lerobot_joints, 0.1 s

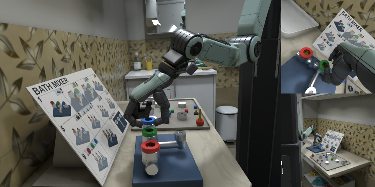R joints 13 20 83 -22 -73 38, 675 -198 105, 0 0 -100, 64 -77 0, 17, tips 22 31 129, 23 81 131, 8 52 89, -13 49 79. Torso joints 753. Base. Camera 1104 140 337, -75 -62 -23, -63 78 -7
{"j1.pos": 13.1, "j2.pos": 19.8, "j3.pos": 82.7, "j4.pos": -22.2, "j5.pos": -72.9, "j6.pos": 37.9, "grip.pos": 15, "thumb_x.pos": 22.0, "thumb_y.pos": 31.1, "thumb_z.pos": 128.7, "index_x.pos": 22.8, "index_y.pos": 81.4, "index_z.pos": 130.5, "middle_x.pos": 8.0, "middle_y.pos": 52.5, "middle_z.pos": 89.2, "ring_x.pos": -13.3, "ring_y.pos": 48.5, "ring_z.pos": 79.4, "t1.pos": 753.3, "forward.pos": 0.0, "left.pos": 0.0, "turn_left.pos": 0.0}

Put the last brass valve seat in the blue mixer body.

{"j1.pos": 18.0, "j2.pos": 17.4, "j3.pos": 88.1, "j4.pos": -15.0, "j5.pos": -72.6, "j6.pos": 25.1, "grip.pos": 15, "thumb_x.pos": 22.1, "thumb_y.pos": 30.4, "thumb_z.pos": 128.7, "index_x.pos": 22.8, "index_y.pos": 81.2, "index_z.pos": 130.5, "middle_x.pos": 8.1, "middle_y.pos": 52.5, "middle_z.pos": 89.6, "ring_x.pos": -13.3, "ring_y.pos": 48.3, "ring_z.pos": 78.7, "t1.pos": 753.2, "forward.pos": 0.0, "left.pos": 0.0, "turn_left.pos": 0.0}
